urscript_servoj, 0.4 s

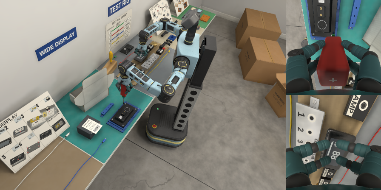R joints 74 50 -80 118 -100 93 -113, 412 -157 103, 1 0 -100, 100 0 1, 9, tips 19 -13 109, 19 12 109, -19 13 109, -19 -12 109. L joints 89 81 -76 103 -85 103 8, 427 408 217, -1 -4 -100, 97 -25 0, 30, tips 19 23 129, 19 -24 130, -19 -25 131, -19 26 130. Torso joints 674. Base. Camera 214 1400 1299, 5 -67 -74, -97 -20 11
servoj([1.2984, 0.8641, -1.3966, 2.0516, -1.7503, 1.6186, -1.9727]) # right
rq_move(235) # right
set_thumb([0.019, -0.013, 0.109]) # right
set_index([0.019, 0.012, 0.109]) # right
set_middle([-0.019, 0.013, 0.109]) # right
set_ring([-0.019, -0.012, 0.109]) # right
servoj([1.5598, 1.4073, -1.3264, 1.7910, -1.4826, 1.7902, 0.1415]) # left
rq_move(186) # left
set_thumb([0.019, 0.023, 0.129]) # left
set_index([0.019, -0.024, 0.130]) # left
set_middle([-0.019, -0.025, 0.131]) # left
set_ring([-0.019, 0.026, 0.130]) # left
set_torso([0.674])
set_base([0.000, 0.000, 0.0000])

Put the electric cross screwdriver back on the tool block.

servoj([1.2980, 0.8655, -1.3966, 2.0533, -1.7504, 1.6183, -1.9724]) # right
rq_move(236) # right
servoj([1.5767, 1.3041, -1.3033, 1.3139, -1.6014, 1.8385, -0.2979]) # left
rq_move(220) # left
set_thumb([0.018, 0.000, 0.120]) # left
set_index([0.020, 0.015, 0.109]) # left
set_middle([-0.018, 0.016, 0.109]) # left
set_ring([-0.018, -0.015, 0.109]) # left
set_base([0.000, 0.000, 0.0005])
